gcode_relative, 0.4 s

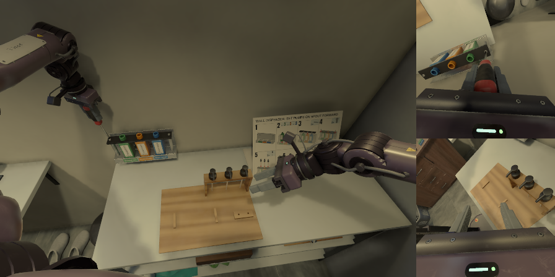R 447 -36 308, -16 73 -67, 91 -16 -38, 56. L 540 587 343, 7 3 -100, 6 100 4, 29. Base. Head 16 47. Camera 132 23 810, 65 19 -73, 28 -96 0

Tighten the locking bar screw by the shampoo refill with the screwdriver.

T2 G91 G1 X0.7 Y0.9 Z0.3 A2.6 B2.6 C-49.8 S0.0
